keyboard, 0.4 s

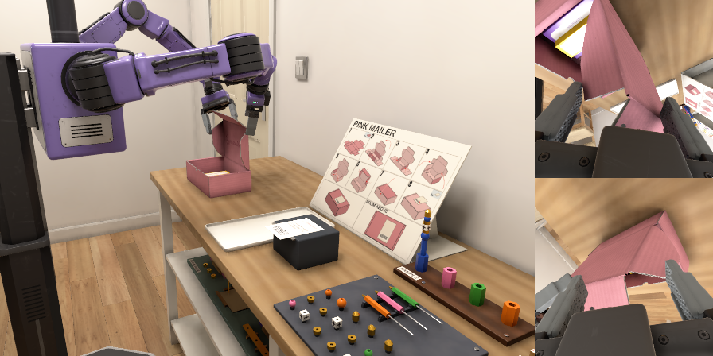R -56 235 1362, -18 89 42, 6 43 -90, 94. L -161 274 1499, 25 83 -50, 93 -36 -13, 94. Base. Camera 474, 0 30 95, 100 0 0

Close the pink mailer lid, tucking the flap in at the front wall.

R> a2 f38 s2 e1 j1
